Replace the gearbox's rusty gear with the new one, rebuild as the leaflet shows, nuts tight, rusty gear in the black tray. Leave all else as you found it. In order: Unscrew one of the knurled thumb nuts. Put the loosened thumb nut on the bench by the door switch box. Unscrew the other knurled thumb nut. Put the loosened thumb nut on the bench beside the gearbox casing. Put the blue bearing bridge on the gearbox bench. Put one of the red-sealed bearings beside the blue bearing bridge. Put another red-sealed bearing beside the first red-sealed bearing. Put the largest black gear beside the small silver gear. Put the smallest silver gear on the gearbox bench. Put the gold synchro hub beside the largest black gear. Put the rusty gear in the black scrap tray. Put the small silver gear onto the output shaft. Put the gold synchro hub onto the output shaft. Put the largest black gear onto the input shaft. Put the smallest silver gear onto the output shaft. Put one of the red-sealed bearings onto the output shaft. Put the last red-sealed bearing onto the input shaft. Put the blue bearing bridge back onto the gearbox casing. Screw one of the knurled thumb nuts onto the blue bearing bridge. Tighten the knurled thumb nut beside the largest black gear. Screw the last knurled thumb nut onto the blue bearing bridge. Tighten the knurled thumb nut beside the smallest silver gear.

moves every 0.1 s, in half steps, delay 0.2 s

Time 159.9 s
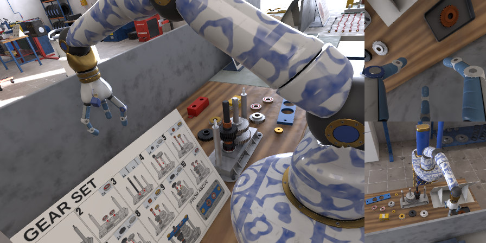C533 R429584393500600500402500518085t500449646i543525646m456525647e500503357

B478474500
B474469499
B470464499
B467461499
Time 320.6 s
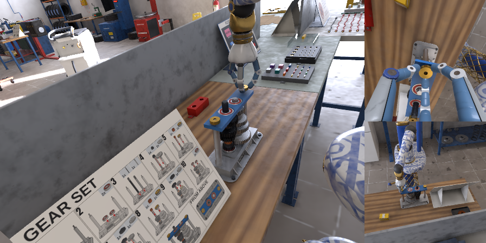C533 R540584422500600500570501429028t500479646i519511647m481511647e573482358

R500500500501384498500i503501500m497502499
R500500500501384498500i502502500m497501500
R500500500500384500500i501501500
R502500501498384499500t500499500
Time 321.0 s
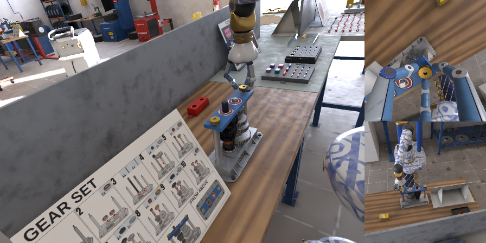C533 R540584422500600501600500501034t500475646i522512646m478513646e577481361

R503498499498384499500
R501498498500384500500
R500500500500384500500
R500500500500384500500
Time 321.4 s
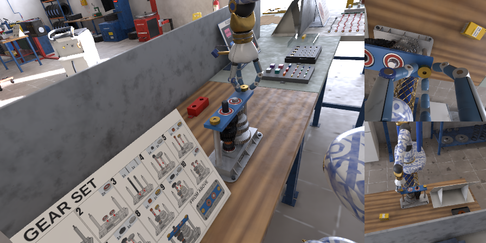C533 R540584422500600500565500576036t500474646i522513646m477513647e581480364

R500500500500386500500
R500500500500384500500
R500500500500384500500
R499500502500384500500
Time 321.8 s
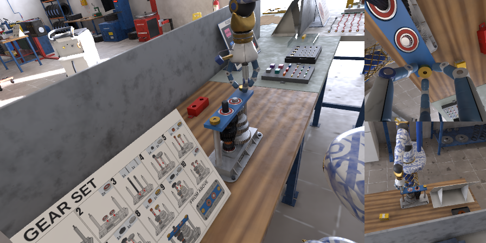C533 R540584422499600500487500599036t500474646i522513646m477513647e585480367

R500500500501384498500
R500500500501386498500
R500500500498386499500
R500500500498384499500
